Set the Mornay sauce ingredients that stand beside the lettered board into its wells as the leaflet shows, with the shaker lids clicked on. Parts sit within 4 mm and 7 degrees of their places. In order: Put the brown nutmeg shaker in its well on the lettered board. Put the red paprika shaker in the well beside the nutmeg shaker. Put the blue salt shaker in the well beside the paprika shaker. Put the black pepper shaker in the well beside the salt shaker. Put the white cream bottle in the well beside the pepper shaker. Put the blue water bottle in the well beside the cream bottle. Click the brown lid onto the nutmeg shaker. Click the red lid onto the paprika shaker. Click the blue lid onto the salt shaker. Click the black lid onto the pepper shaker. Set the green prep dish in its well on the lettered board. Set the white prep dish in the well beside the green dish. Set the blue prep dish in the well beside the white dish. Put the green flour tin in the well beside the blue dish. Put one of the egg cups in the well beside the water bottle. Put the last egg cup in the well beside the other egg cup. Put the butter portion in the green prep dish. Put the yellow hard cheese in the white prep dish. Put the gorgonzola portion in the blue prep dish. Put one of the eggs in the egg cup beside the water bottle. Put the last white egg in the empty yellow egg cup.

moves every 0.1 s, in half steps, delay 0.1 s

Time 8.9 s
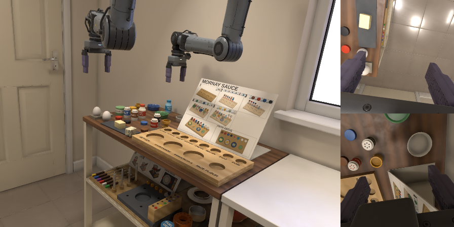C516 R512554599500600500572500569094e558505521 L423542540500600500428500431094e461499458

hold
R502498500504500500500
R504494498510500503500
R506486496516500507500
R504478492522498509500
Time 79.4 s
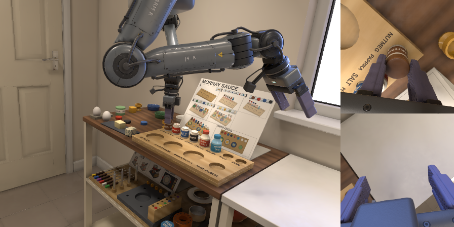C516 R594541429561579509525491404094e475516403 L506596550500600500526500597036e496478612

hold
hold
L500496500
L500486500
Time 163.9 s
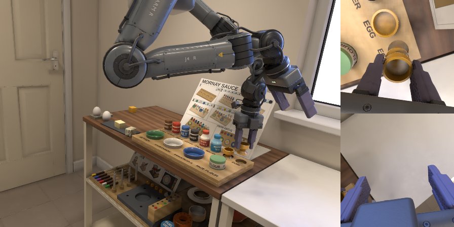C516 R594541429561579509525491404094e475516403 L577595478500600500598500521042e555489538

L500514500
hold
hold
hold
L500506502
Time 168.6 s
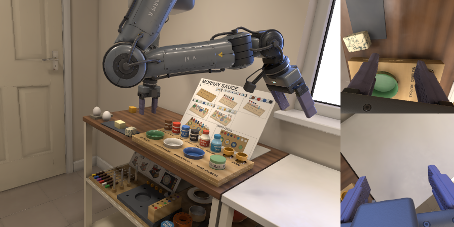C516 R594541429561579509525492404094e475516403 L472588554499600500580500560056e478469616

L398516535500490498500e456494498
L398518527500490498500e462506492
L403520521500490500500
L429520510
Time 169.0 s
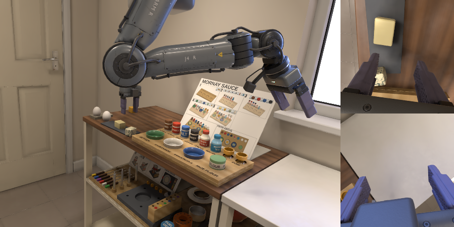C516 R594541429561579509525492404094e475516403 L453591559500600500576500565056e469470615

L462516500
L484512497500498500500
L494508498
hold
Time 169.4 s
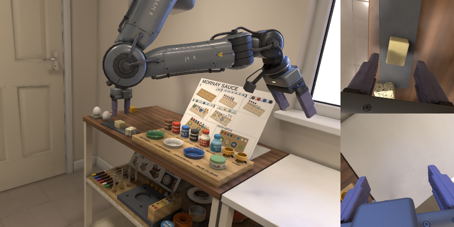C516 R594541429561579509525491404094e475516403 L447594559500600500575500567056e468473613

hold
hold
L500520500
L500540500
L500548498
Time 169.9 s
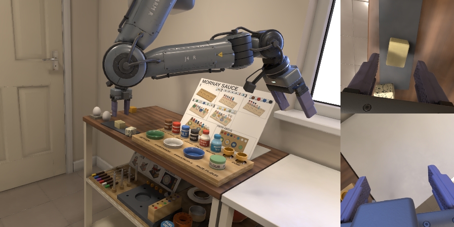C516 R594541429561579509525491404094e475516403 L447597559500600500575500566056e469477612

L500546500500500500473
L500532502
L500516500
hold
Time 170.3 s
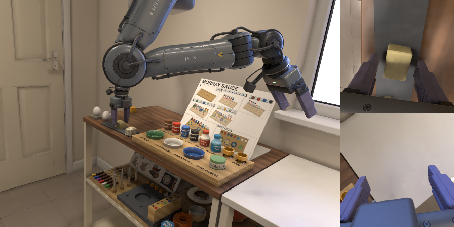C516 R594541429561579509525491404094e475516403 L447606559500600500575500566056e470482609

hold
hold
hold
hold
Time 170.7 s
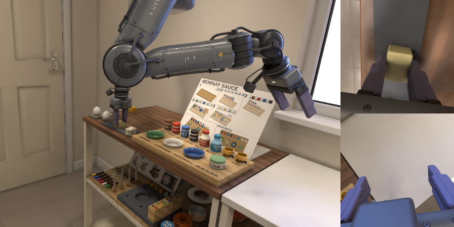C516 R594541429561579509525491404094e475516403 L447606559500600500575500567034e470482609

hold
L500486500
L500470500
L502458500
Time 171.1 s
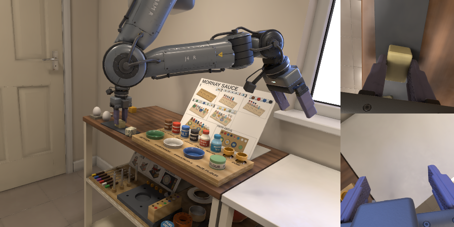C516 R594541429561579509525491404094e475516403 L447603559500600500575500567033e469479610

L506452494
L519454487
L531460478
L552466463500498500500
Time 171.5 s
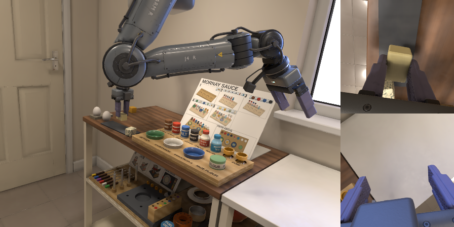C516 R594541429561579509525492404094e475516403 L451593556500600500575500567033e469473613

L569472449e520508501
L575482444
L577490442500498500500
L575496442
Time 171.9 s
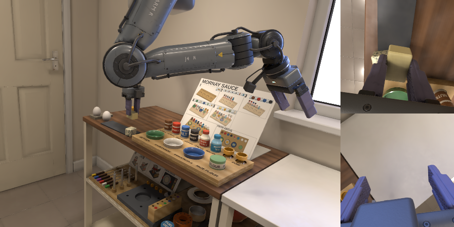C516 R594541429561579509525491404094e475516403 L467588544500600500574500568033e473477612

L577500442500498500500
L577506442
L577510444498498500500
L567516451
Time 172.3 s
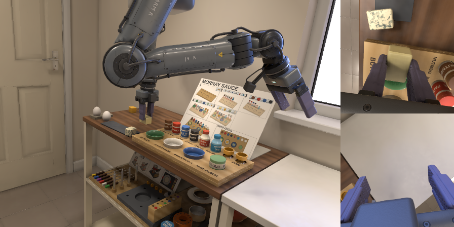C516 R594541429561579509525491404094e475516403 L485590531500600500573500569033e480486608

L552522461500498500500
L531520476
L513516489
L504512498
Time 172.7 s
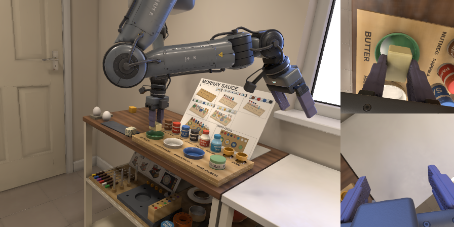C516 R594541429561579509525491404094e475516403 L492594525500600500572500569033e482494603

L500508498
L500504500
hold
hold
L498504500
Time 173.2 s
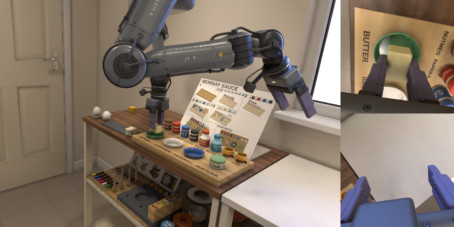C516 R594541429561579509525491404094e475516403 L492595525500600500572500569033e482494602

L498512500
L498528500e510512491
L500540498e513518485
L502532498
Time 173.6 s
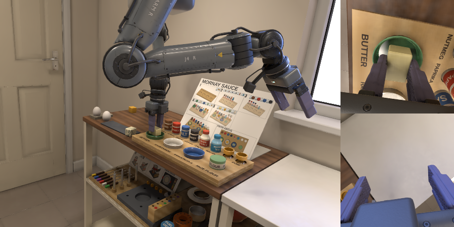C516 R594541429561579509525491404094e475516403 L492601525500600500572500569033e484497600

L498516500
L498506502
hold
L502500500
hold
L502500500500498500511
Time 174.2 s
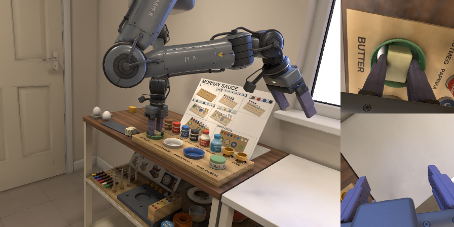C516 R594541429561579509525491404094e475516403 L492603525500600500572500569033e484497600

L500500500
hold
hold
hold
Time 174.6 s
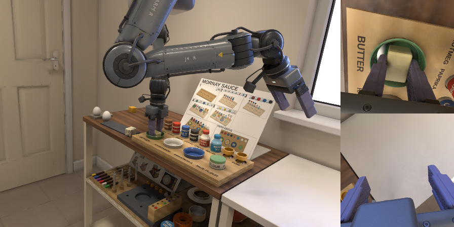C516 R594541429561579509525491404094e475516403 L492603525500600500572500570036e484497600

hold
L500498500
L500484500
L500468502
